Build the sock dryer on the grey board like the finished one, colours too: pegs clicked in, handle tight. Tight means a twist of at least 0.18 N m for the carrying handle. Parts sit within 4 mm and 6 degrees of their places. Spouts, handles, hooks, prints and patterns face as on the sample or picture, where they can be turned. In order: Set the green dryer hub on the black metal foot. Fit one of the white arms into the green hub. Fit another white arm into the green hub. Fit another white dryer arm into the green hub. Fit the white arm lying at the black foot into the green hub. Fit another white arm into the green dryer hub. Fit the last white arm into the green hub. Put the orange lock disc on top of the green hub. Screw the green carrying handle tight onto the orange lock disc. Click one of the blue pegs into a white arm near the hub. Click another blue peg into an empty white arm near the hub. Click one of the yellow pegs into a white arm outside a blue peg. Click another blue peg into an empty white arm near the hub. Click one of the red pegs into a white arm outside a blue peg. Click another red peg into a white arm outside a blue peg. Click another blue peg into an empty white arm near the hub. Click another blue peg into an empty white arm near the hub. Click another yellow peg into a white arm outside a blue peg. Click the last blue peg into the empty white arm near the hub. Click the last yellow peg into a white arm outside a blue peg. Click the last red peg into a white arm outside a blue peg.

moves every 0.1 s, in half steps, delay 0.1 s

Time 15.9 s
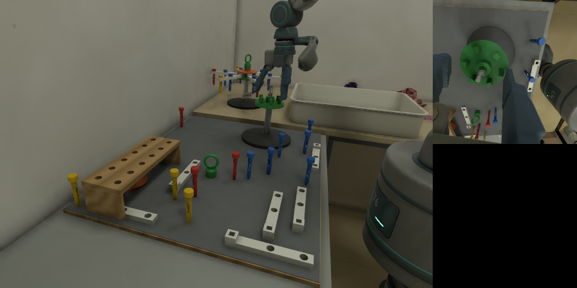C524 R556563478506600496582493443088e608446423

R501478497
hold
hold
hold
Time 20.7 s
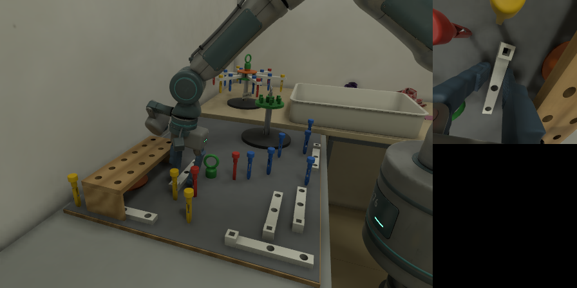C524 R476604409487599504406486531029e557478399

R503500501
hold
R503500501500500500480
hold
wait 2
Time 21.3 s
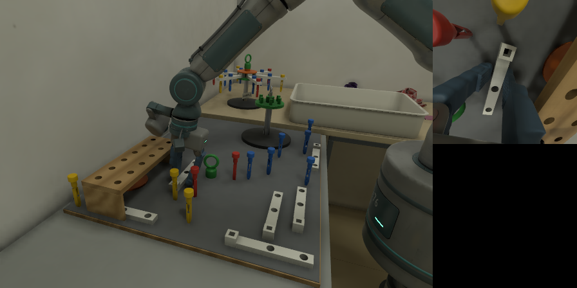C524 R476604409487599504406486531021e557478399

hold
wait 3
R503478501
R505454504500498500500
R513434518500492500500
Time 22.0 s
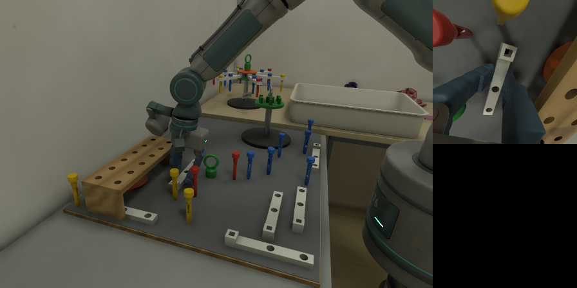C524 R476602409487599504406486530021e559476399

R522428534500486500500
R538432557500476500500
R551442579500466500500
R558452591500462500500
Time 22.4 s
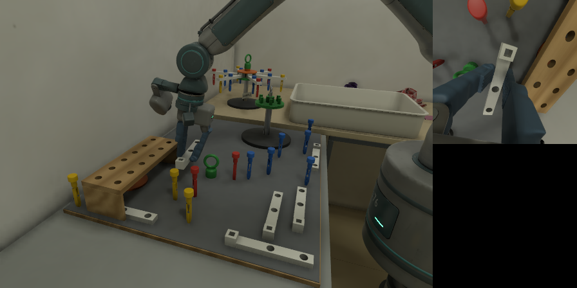C524 R482588419486599502402486516021e568466405

R560458595500460500500
R562460594502458499500
R562460594502458499500
R561460592502460499500
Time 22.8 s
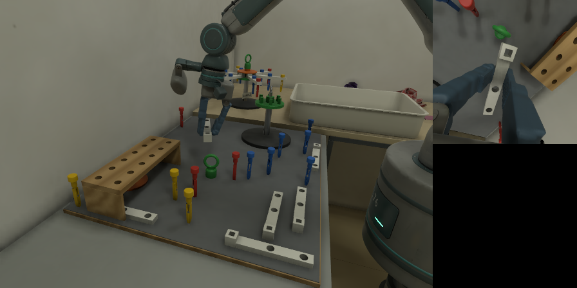C524 R495579439486599498402485486021e579459415

R561460592500460500500
R561462592500460500500
R561460592502460499500
R561460592502458499500
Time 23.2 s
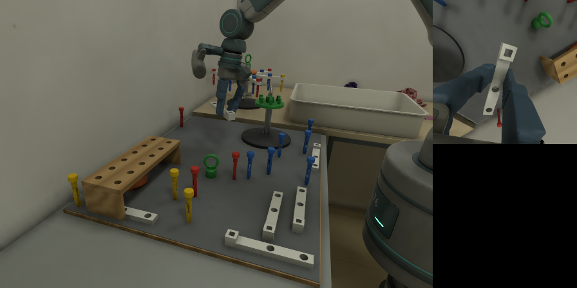C524 R508571460486599493411485457021e587456423

R561460592502458499500
R560462590502460499500
R558464587502462499500
R551470575502466499500
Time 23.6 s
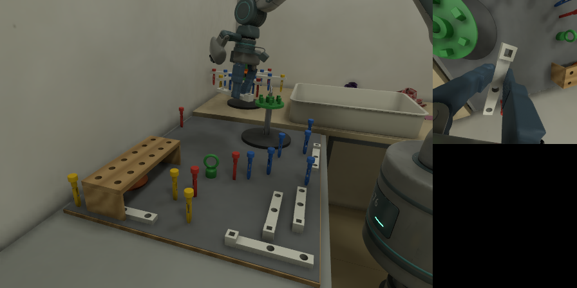C524 R521563481489599490428485432021e593456432

R542480561501472497500
R529496541502480499500
R516508523500488500500
R509508508
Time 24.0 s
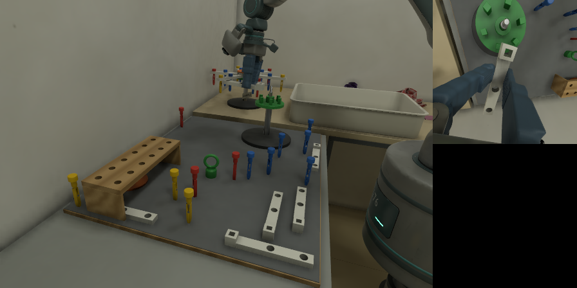C524 R529560493491599489442486420021e595459438

hold
hold
hold
hold
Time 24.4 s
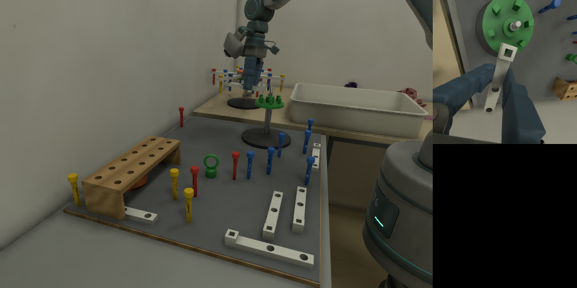C524 R529561494492599488443486419021e595459438

hold
R500496496
hold
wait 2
R503500498498500501500
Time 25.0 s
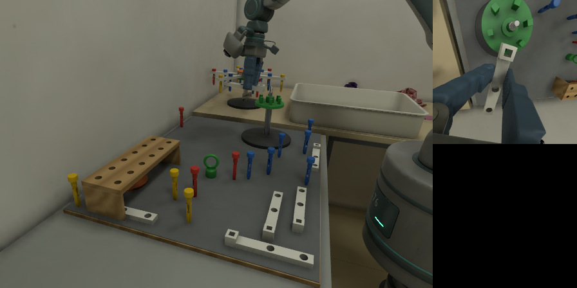C524 R529561493492599488443486419021e595459438

R505504497
R505512497497500499500
R503516498
R502522499
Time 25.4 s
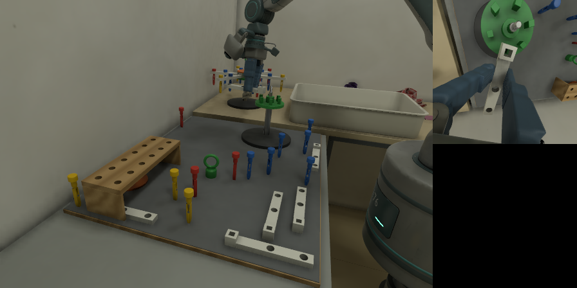C524 R530564493492599486443484420021e594460439

R501526497
R501522497
R502514496
R503506498
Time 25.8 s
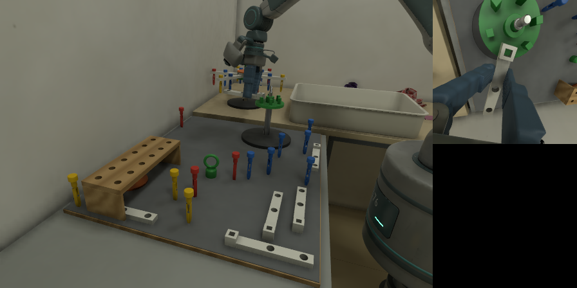C524 R530569493492599486443484420021e593462440

R502500499
hold
hold
R501498497500500500510
R501498497500500500508
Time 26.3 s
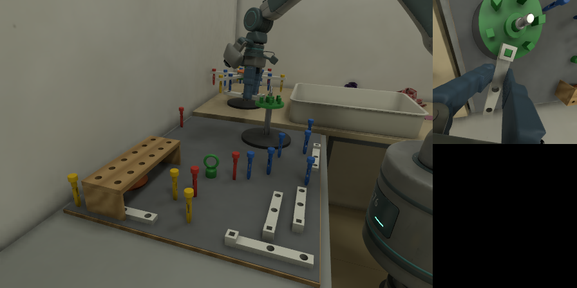C524 R530570493492599486443484420021e593462441

hold
hold
R502492496
R504474495501498502500
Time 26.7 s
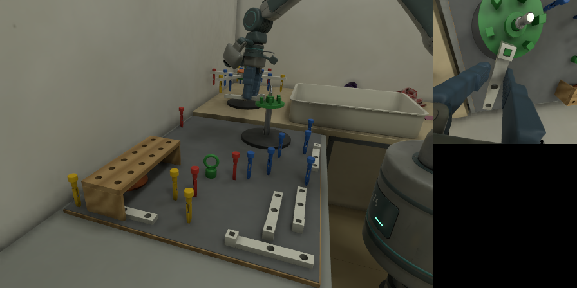C524 R530570493492599486443484420029e593462440

R510458494501492502500
R540458497502472499500
R573470499503452498500
R597480496506436499500
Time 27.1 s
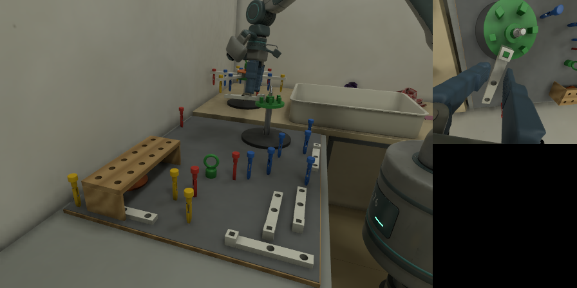C524 R535563493494599487455485412029e598457437

R607486489506424499500
R606494480506420499500
R603508470506422499500
R598532461506422499500
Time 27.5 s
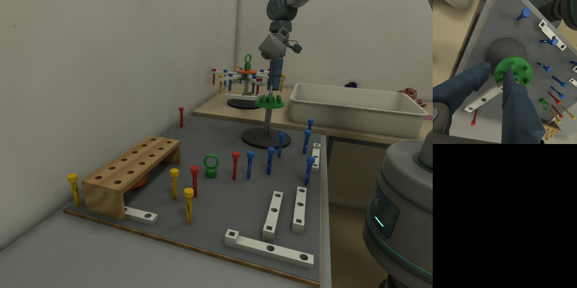C524 R558561491501600490509490401029e609448431

R590552452504422500500
R584566446505426501500
R577572441504428502500
R571572435504430502500
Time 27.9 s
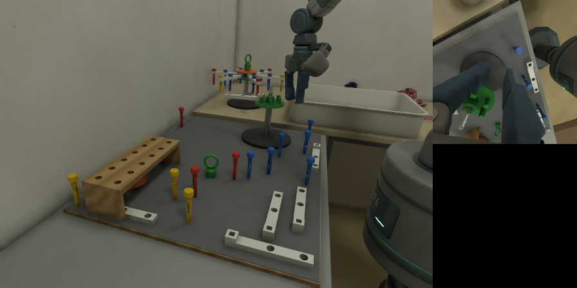C524 R577574480503600496562495421029e615444426

R563570433504434502500
R552560438502444503500
R540550449501458502500
R526542469501474502500
